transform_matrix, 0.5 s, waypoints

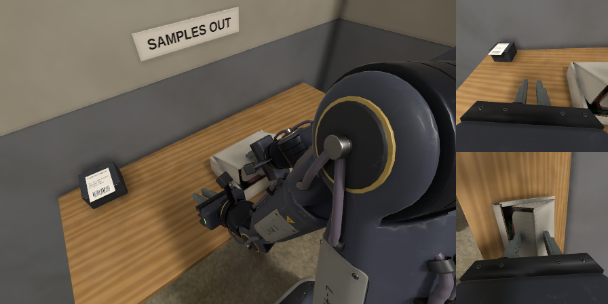R 496 -31 138, 62 0 -79, 79 0 62, 47. L 488 159 147, 88 18 -45, 10 -98 -19, 17. Base. Camera 170 258 650, 59 -36 -73, -57 -82 -5
right matrix: 0.001 0.786 0.618 0.496 1.000 -0.003 0.001 -0.031 0.003 0.618 -0.786 0.138; gripper: 0.047
left matrix: 0.473 0.097 0.876 0.488 -0.126 -0.976 0.176 0.159 0.872 -0.193 -0.450 0.147; gripper: 0.017
base: 0.000 0.000 0.000

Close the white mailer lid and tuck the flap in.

right matrix: 0.010 0.725 0.689 0.488 1.000 -0.006 -0.007 -0.031 -0.001 0.689 -0.725 0.116; gripper: 0.046
left matrix: 0.523 -0.037 0.851 0.500 -0.283 -0.950 0.132 0.178 0.804 -0.310 -0.507 0.149; gripper: 0.020
